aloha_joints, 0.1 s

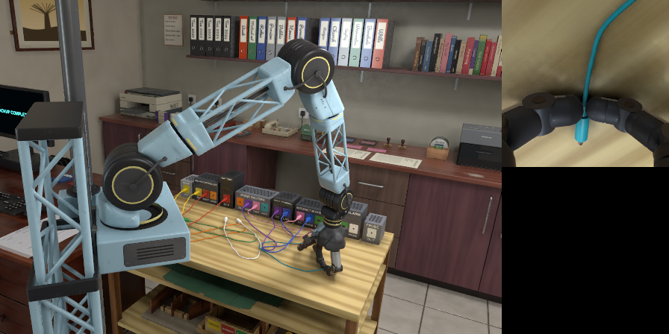R joints 4 54 14 107 -19 21 -69, 682 98 803, 0 8 -100, -3 100 8, 1, tips 0 -14 157, 30 125 157, 0 10 160, -30 120 161. Torso joints 585. Base. Camera -9 -986 1565, 33 89 -31, 94 -34 4
[0.073, 0.936, 0.247, 1.863, -0.337, 0.367, -1.211, 0.01, 0.000, -0.014, 0.157, 0.030, 0.125, 0.157, 0.000, 0.010, 0.160, -0.030, 0.120, 0.161, 0.585, 0.000, 0.000, 0.000]

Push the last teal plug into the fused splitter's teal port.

[0.076, 0.942, 0.250, 1.860, -0.336, 0.365, -1.213, 0.00, 0.000, -0.012, 0.156, 0.030, 0.119, 0.162, 0.000, 0.003, 0.157, -0.030, 0.119, 0.162, 0.585, 0.000, 0.000, 0.000]
